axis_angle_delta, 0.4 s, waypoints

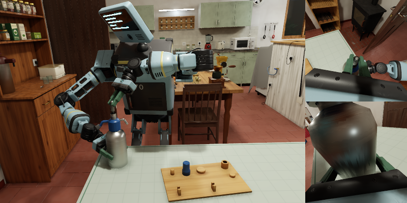R 503 -61 64, 37 88 -30, 92 -39 0, 96. L 500 -66 313, 61 -43 -66, -57 -82 0, 16. Base. Camera 1352 264 610, -94 -16 -31, -16 99 -4

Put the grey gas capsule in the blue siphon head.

right position: 0.0 0.0 0.0; rotation: -0.14 0.10 0.98 0.6; gripper: 8.0
left position: -0.1 0.1 -0.2; gripper: 0.0
base: 0.0 0.0 0.0
